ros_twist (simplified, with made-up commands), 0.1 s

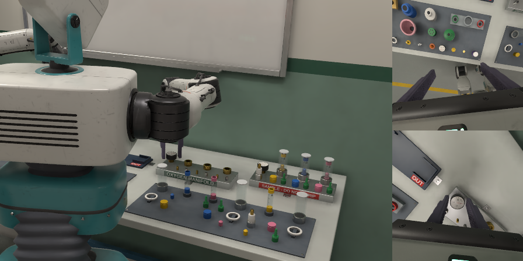R 619 -169 815, 0 0 -100, 28 -96 0, 49. L 366 141 1008, 0 0 -100, 0 -100 0, 128. Base. Camera -821 -373 1435, 94 8 -34, 9 -100 3

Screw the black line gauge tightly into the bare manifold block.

right_twist: {linear: {x: 0.000, y: 0.000, z: 0.000}, angular: {x: 0.00, y: 0.00, z: 0.03}}
right_gripper: {position: 0.036}
left_twist: {linear: {x: 0.000, y: 0.000, z: 0.000}, angular: {x: 0.00, y: 0.00, z: 0.00}}
left_gripper: {position: 0.128}
cmd_vel: {linear: {x: 0.000, y: 0.000}, angular: {z: 0.00}}
